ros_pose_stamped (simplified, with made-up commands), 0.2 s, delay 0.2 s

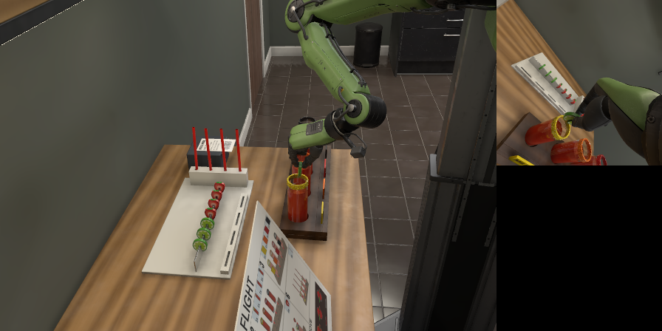R 89 -439 1052, -34 -20 -92, 16 -98 15, 0, tips 15 39 125, 16 56 126, 6 45 66, -10 42 58. Base. Camera 980 -252 1644, -79 -28 -55, -30 95 -6
pose: {position: {x: 0.0889, y: -0.4386, z: 1.0523}, orientation: {x: 0.978, y: 0.064, z: -0.178, w: 0.090}}
gripper: {position: 0.0000}
thumb: {thumb_x: 0.0152, thumb_y: 0.0389, thumb_z: 0.1251}
index: {index_x: 0.0163, index_y: 0.0559, index_z: 0.1263}
middle: {middle_x: 0.0064, middle_y: 0.0447, middle_z: 0.0657}
ring: {ring_x: -0.0098, ring_y: 0.0419, ring_z: 0.0582}
base: {forward: 0.0000, left: 0.0000, turn_left: 0.000}

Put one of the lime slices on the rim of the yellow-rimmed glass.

pose: {position: {x: 0.0898, y: -0.4438, z: 1.0217}, orientation: {x: 0.980, y: 0.048, z: -0.181, w: 0.069}}
thumb: {thumb_x: 0.0168, thumb_y: 0.0473, thumb_z: 0.1227}
index: {index_x: 0.0178, index_y: 0.0466, index_z: 0.1234}
middle: {middle_x: 0.0063, middle_y: 0.0443, middle_z: 0.0660}
ring: {ring_x: -0.0097, ring_y: 0.0419, ring_z: 0.0581}
base: {forward: -0.0003, left: 0.0000, turn_left: 0.000}
